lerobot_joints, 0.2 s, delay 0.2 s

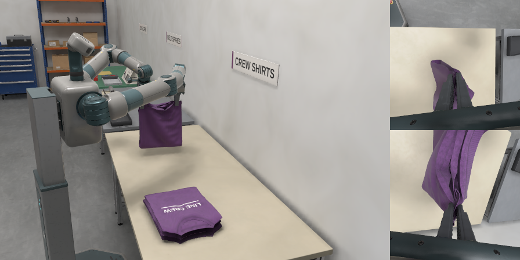R joints 97 -14 -89 42 -78 69 -115, 726 270 1140, 13 41 -90, 12 90 42, 9. L joints 117 42 -112 125 -84 100 -110, 499 300 1140, 6 42 -91, 13 90 42, 8. Torso joints 789. Base. Camera -333 -1748 1750, 48 81 -33, 86 -51 1
{"right_j1.pos": 96.5, "right_j2.pos": -14.4, "right_j3.pos": -89.4, "right_j4.pos": 42.2, "right_j5.pos": -78.2, "right_j6.pos": 69.2, "right_j7.pos": -115.4, "right_grip.pos": 7, "left_j1.pos": 117.4, "left_j2.pos": 42.2, "left_j3.pos": -112.1, "left_j4.pos": 125.3, "left_j5.pos": -83.8, "left_j6.pos": 99.7, "left_j7.pos": -110.2, "left_grip.pos": 6, "t1.pos": 789.3, "forward.pos": 0.0, "left.pos": 0.0, "turn_left.pos": 0.0}

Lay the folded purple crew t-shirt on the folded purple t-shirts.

{"right_j1.pos": 96.6, "right_j2.pos": -13.9, "right_j3.pos": -89.4, "right_j4.pos": 43.1, "right_j5.pos": -78.3, "right_j6.pos": 69.0, "right_j7.pos": -115.0, "right_grip.pos": 4, "left_j1.pos": 117.5, "left_j2.pos": 42.0, "left_j3.pos": -112.1, "left_j4.pos": 125.4, "left_j5.pos": -83.7, "left_j6.pos": 99.8, "left_j7.pos": -109.9, "left_grip.pos": 5, "t1.pos": 789.3, "forward.pos": -1.4, "left.pos": -3.0, "turn_left.pos": 0.0}
